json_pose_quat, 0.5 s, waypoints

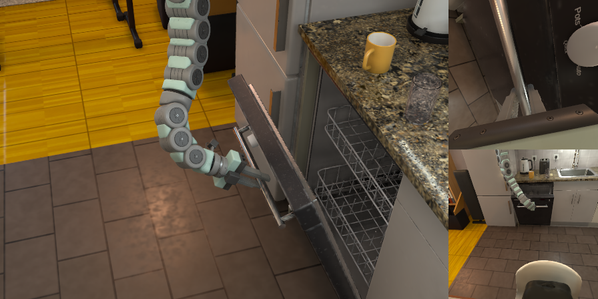R 249 311 607, -46 72 -51, -33 39 86, 22. Base. Camera 1392 694 1811, -68 -30 -67, -41 91 0
{"arm": {"position": [0.249, 0.311, 0.607], "rotation": [0.122, 0.273, -0.825, -0.479], "gripper": 0.022}, "base": [0.000, 0.000, 0.000]}

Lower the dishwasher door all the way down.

{"arm": {"position": [0.250, 0.310, 0.605], "rotation": [0.117, 0.274, -0.829, -0.473], "gripper": 0.042}, "base": [0.000, 0.000, -0.001]}
